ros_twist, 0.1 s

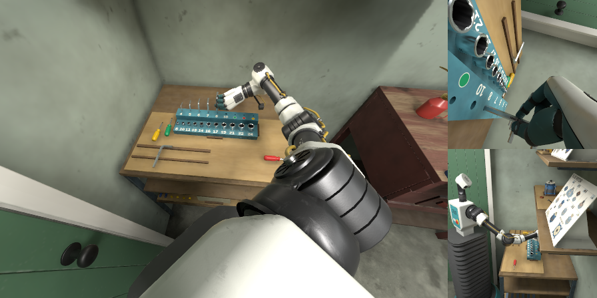R 523 -454 134, 85 24 -46, -28 96 -1, 0, tips 16 37 125, 16 56 126, 7 44 67, -10 42 59, -22 40 54. Base. Head -43 55. Camera 44 -55 658, 42 -38 -83, -68 -74 0

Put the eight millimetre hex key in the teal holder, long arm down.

twist: {linear: {x: 0.006, y: -0.007, z: -0.011}, angular: {x: 0.00, y: 0.00, z: 0.00}}
gripper: {position: 0.000}
thumb: {thumb_x: 0.007, thumb_y: 0.016, thumb_z: -0.001}
index: {index_x: 0.000, index_y: 0.000, index_z: 0.000}
middle: {middle_x: 0.000, middle_y: 0.000, middle_z: 0.000}
ring: {ring_x: 0.000, ring_y: 0.003, ring_z: -0.009}
little: {little_x: 0.000, little_y: 0.000, little_z: 0.000}
cmd_vel: {linear: {x: 0.000, y: 0.000}, angular: {z: 0.00}}
head: {pan: 0.00, tilt: 0.00}
